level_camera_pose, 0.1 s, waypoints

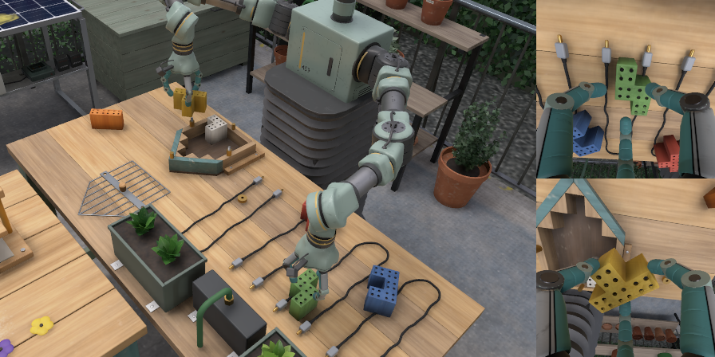R -191 880 1355, 0 100 0, -36 0 93, 72, tips 0 -46 146, 36 20 146, -39 21 147. L 175 947 711, 0 100 0, -98 0 19, 59, tips 0 38 147, 32 -18 147, -32 -18 147. Base. Camera 1053, 5 67 74, 100 -8 0
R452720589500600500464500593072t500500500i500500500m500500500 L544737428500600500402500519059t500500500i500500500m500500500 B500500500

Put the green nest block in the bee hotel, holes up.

R458722584500600500424500565057t500510499i496496499m509491498 L544737428500600500402500520060t500501500
